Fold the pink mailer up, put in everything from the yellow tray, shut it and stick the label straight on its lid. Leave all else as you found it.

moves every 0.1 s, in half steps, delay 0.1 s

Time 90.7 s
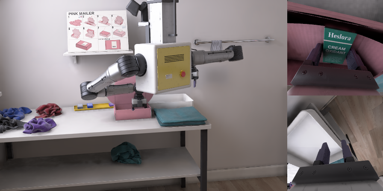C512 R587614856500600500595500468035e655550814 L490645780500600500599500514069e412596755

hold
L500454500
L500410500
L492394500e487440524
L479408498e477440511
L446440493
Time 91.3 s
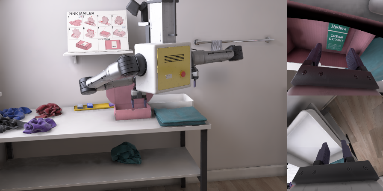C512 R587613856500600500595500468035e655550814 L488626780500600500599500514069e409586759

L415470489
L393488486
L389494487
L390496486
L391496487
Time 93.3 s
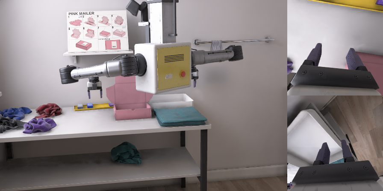C512 R587614856500600500595500468035e655550814 L415620814500600500599500517069e391567736

L557510586500496500500
L571510581500496500500
L576512577501496501500
L572518578501496501500e557506584
L562526582
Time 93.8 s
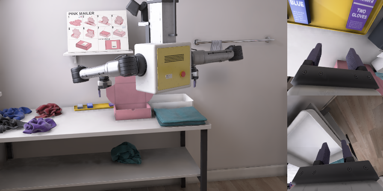C512 R587614856500600500595500468035e655550814 L432623835500600499598500521069e404570759

L544532590
L532538589
L516526557
L505510520
hold
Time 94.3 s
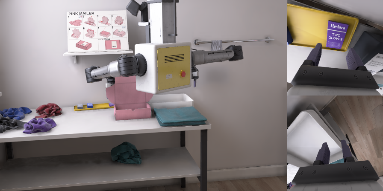C512 R587613856500600500595500468035e655550814 L439630852500600500598500521069e419574774

hold
hold
hold
L501500501
hold
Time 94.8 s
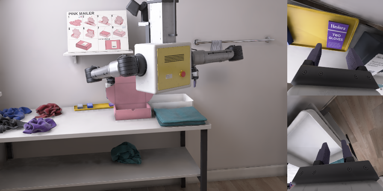C512 R587614856500600500595500468035e655550814 L439630852500600500598500521069e418574774

hold
hold
L501544501500498500503
L501582504
L504582502
L504548502
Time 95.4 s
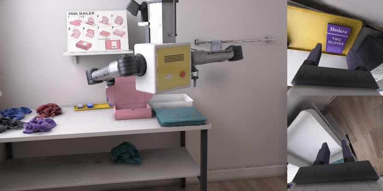C512 R587614856500600499595500468035e655550814 L439640853500600500598500522072e422580774

L499522501
hold
hold
L501500499500500500497
hold
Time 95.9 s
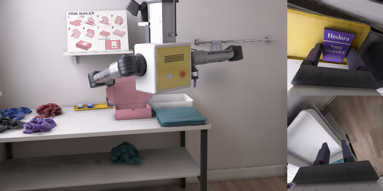C512 R587614856500600500595500468035e655550814 L439645853500600500598500522072e423582774

hold
hold
hold
L500500500500500500497
hold
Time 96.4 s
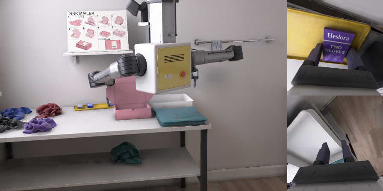C512 R587614856500600500595500468035e655550814 L439645853500600500598500522066e423582774

L500500500500500500497
hold
L500500500500500500497
hold
L500500500500500500497
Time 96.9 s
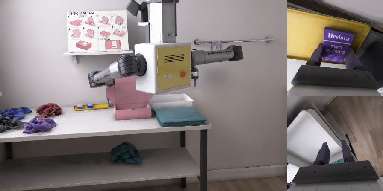C512 R587614856500600500595500468035e655550814 L439645853500600500598500522060e423582774

hold
L500500500500500500497
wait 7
L499500499
hold
hold
hold
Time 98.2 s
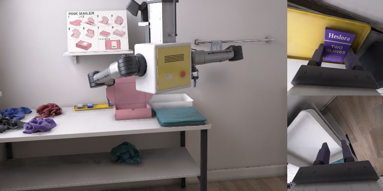C512 R587614856500600500595500468035e655550814 L439645852500600500598500522057e423582774

L502458490e478472491
L501416480e459452483
L492400472500500500500e451446475
L485414464
L469438450
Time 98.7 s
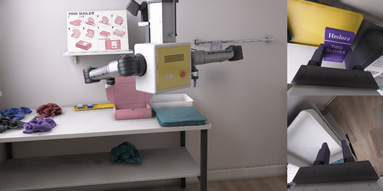C512 R586614856500600500595500468035e655550814 L438627847500600500598500522057e413572769

L451462434499502499500
L435480423499504499500
L430488420500504500500e438488418
L430492420500504500500e444486418
L434490419500504500500
